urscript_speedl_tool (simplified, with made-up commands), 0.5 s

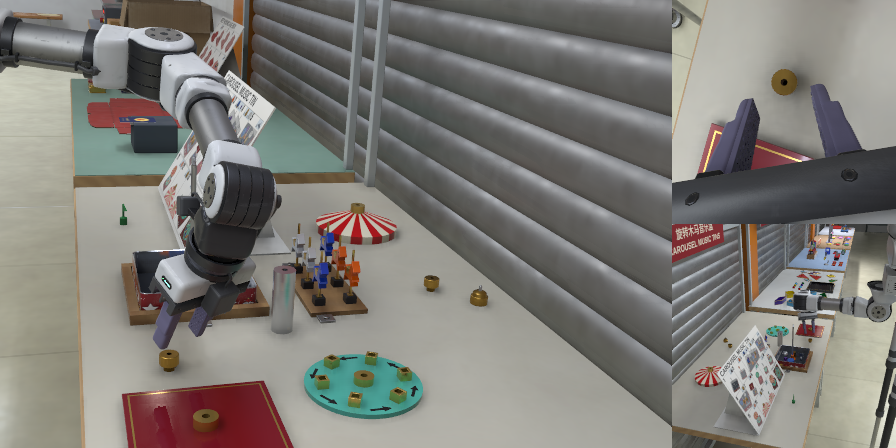R -160 446 893, -33 89 31, 68 0 74, 43. Base. Camera 509, 2 31 95, 100 -7 0

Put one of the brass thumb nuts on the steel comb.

speedl(in_tool([0.002, 0.001, 0.076, 0.00, 0.00, 0.00]), a=5)
rq_move(156)
set_base([0.000, 0.000, 0.000])
